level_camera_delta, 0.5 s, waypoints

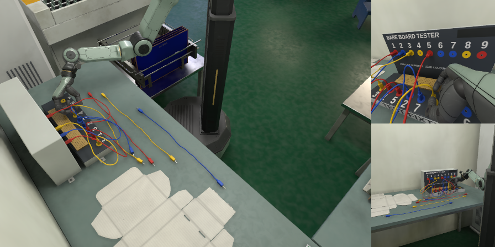R -527 932 828, 42 77 -48, -74 -1 -67, 7, tips 22 37 129, 24 75 131, 8 52 90, -13 48 79. Base. Camera 1761, 0 78 63, 100 0 0

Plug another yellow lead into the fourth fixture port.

R500500500501500500493t500506500i502490500m500500500r500500500 B500500500
